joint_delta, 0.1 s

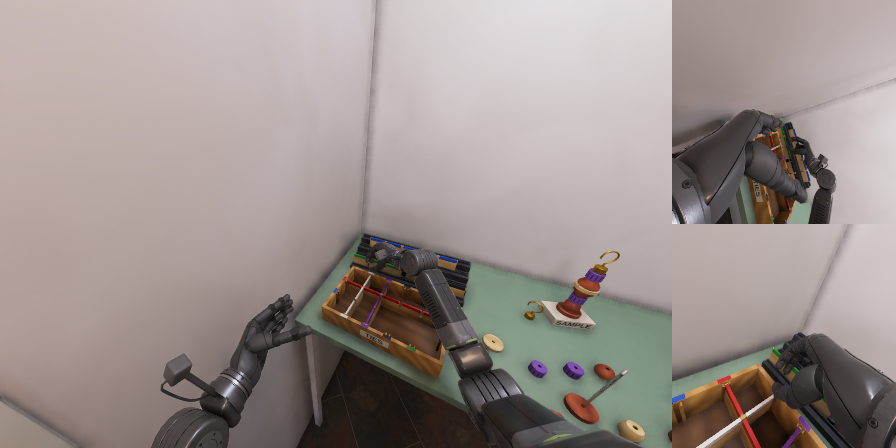R joints 27 26 1 85 34 -54 15, 619 -346 967, 38 29 -88, 92 -25 32, 20, tips 15 29 124, 24 64 125, 7 64 125, -10 40 66, -21 39 60. L joints -4 0 -24 130 25 -43 86, 392 -48 1099, 24 -96 13, -94 -20 27, 96, tips 15 12 123, 21 -106 124, 4 -106 125, -13 -107 122, -28 -104 102. Torso joints 372. Base. Camera 77 -31 1489, 82 -28 -50, -32 -95 0

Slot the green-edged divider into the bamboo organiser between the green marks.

R500433528504297524635500t500500500m500500499r500500500l500500499 B500500500
